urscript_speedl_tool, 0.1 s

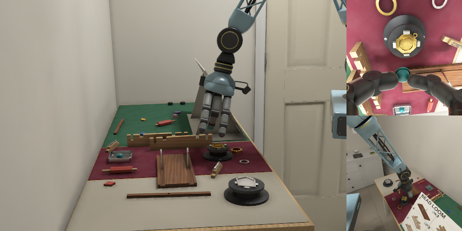R 108 362 1276, -25 96 -10, -3 -11 -99, 13, tips 0 -21 159, 30 106 171, 0 15 160, -30 106 170. Base. Camera 468, -1 25 97, 100 4 0

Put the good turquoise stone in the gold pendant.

speedl(in_tool([0.069, 0.013, 0.049, 0.02, 0.06, 0.01]), a=5)
rq_move(255)
set_thumb([0.000, 0.000, 0.000])
set_index([0.000, 0.000, 0.000])
set_middle([0.000, 0.000, 0.000])
set_ring([0.000, 0.000, 0.000])
set_base([0.000, 0.000, 0.00])
